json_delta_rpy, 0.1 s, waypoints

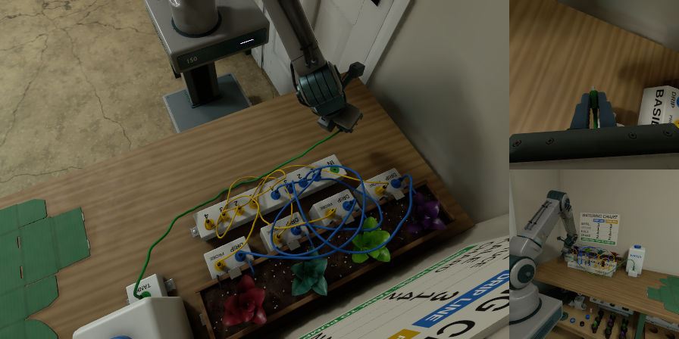R 627 198 107, 7 50 -86, 92 31 26, 11. Camera 891 -186 714, -37 18 -91, 43 90 0

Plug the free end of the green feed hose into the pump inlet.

{"arm": {"position": {"x": 1.6, "y": -0.6, "z": 17.4}, "rotation": {"roll": -4.6, "pitch": -4.4, "yaw": 4.4}, "grip": 0.00}}
